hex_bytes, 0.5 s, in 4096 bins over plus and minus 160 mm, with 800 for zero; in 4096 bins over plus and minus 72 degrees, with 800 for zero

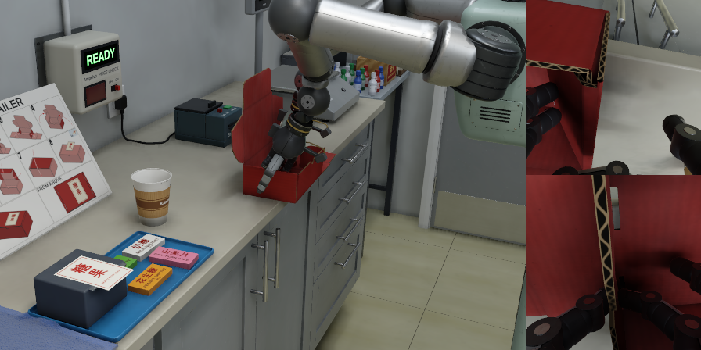R 84 673 1781, -20 98 8, -39 0 -92, 0, tips 0 -6 144, 23 55 146, 0 9 142, -23 37 147. L 28 636 1551, -41 90 14, -30 1 -95, 87, tips 0 52 145, 23 -53 146, 0 -52 146, -23 22 97. Base. Camera 1598, 1 37 93, 100 -2 0

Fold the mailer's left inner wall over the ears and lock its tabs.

7FE8048018007FC7F7FFF8008008008008008008008008008008008007E180180A80E79B86550180080080080084A80D80080C800800800800800800800
